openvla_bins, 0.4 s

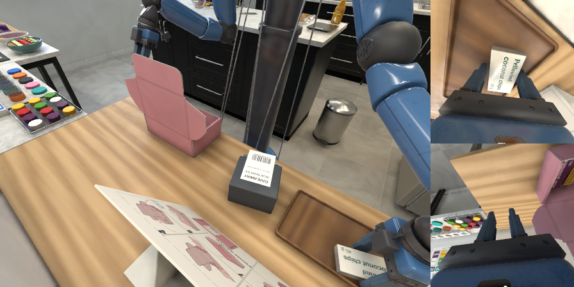R -291 -306 782, -32 89 32, 79 44 -43, 30. L 318 255 428, -18 69 70, -30 64 -70, 66. Base. Camera 1293, 2 -74 -68

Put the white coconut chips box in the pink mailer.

128 128 128 128 128 128 81 128 128 128 128 128 128 162 128 128 128
